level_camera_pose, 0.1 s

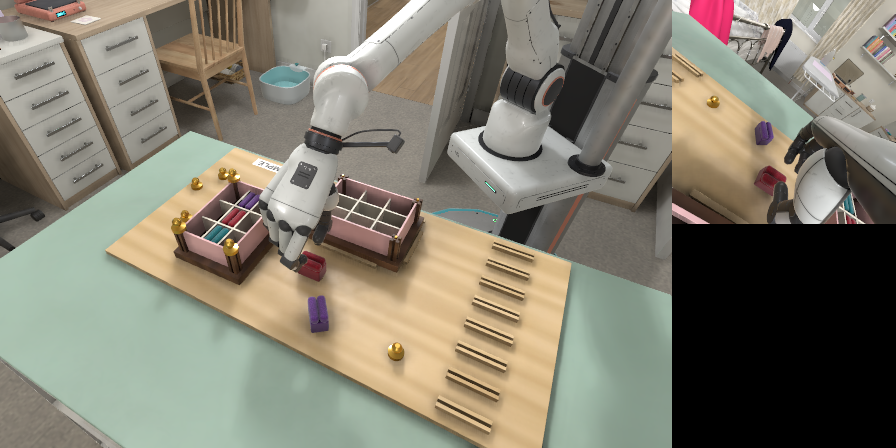R -45 563 498, -4 100 2, -47 0 -88, 19, tips 24 38 154, 24 95 156, 9 62 105, -14 57 94, -30 56 84. Camera 632, 1 70 71, 100 -1 0
R489641374496600502453500412019t500500500i500500500m500500500r500500500l500500500

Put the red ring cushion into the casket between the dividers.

R489642374499600500453499412019
